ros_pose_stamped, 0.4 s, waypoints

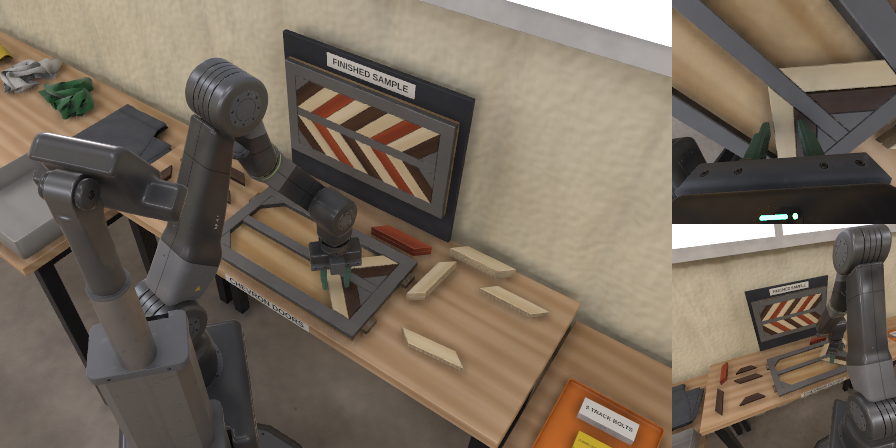R 201 -356 35, 0 0 -100, -8 -100 0, 39. Base. Camera -690 -170 1124, 70 -15 -70, -21 -98 -1
pose: {position: {x: 0.2007, y: -0.3557, z: 0.0350}, orientation: {x: 0.999, y: -0.038, z: -0.001, w: 0.001}}
gripper: {position: 0.0391}
base: {forward: 0.0000, left: 0.0000, turn_left: 0.000}

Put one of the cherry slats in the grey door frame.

pose: {position: {x: 0.2026, y: -0.3588, z: 0.0523}, orientation: {x: 1.000, y: -0.031, z: -0.001, w: 0.002}}
gripper: {position: 0.0388}
base: {forward: -0.0001, left: 0.0002, turn_left: 0.000}
